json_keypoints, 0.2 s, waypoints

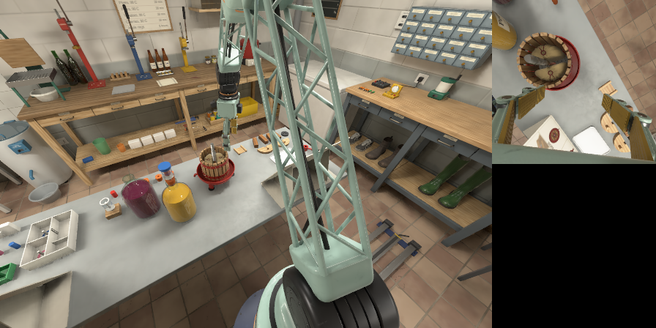R 785 -166 994, 0 1 -100, 76 -65 -1, 146. Camera 51 169 1588, 62 -36 -70, -50 -86 0
{"arm": {"points": [785.0, -167.5, 1113.6, 721.8, -112.1, 994.4, 847.8, -219.7, 992.7]}}

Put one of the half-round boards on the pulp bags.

{"arm": {"points": [788.8, -219.2, 1106.0, 747.6, -171.9, 985.9, 830.7, -266.2, 986.0]}}
